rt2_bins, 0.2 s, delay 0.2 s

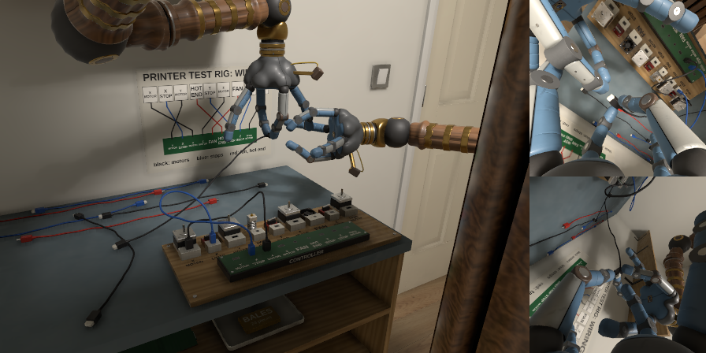R 611 -115 192, 32 95 0, 0 0 100, 23, tips 0 -21 179, 146 0 157, 0 22 179, -146 0 158. L 628 -59 208, -1 0 -100, -100 0 1, 10, tips 0 14 179, 115 0 177, -2 -15 179, -115 0 177. Base. Camera -177 386 451, 82 -44 -37, -47 -88 1

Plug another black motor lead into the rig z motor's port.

0 131 135 128 128 128 128 224 128 128 128 128 128 128 128 128 128 128 128 128 128 128 128 128 128 128 255 128 128 128 128 128 128 128 128 128 128 128 128 128 128 128
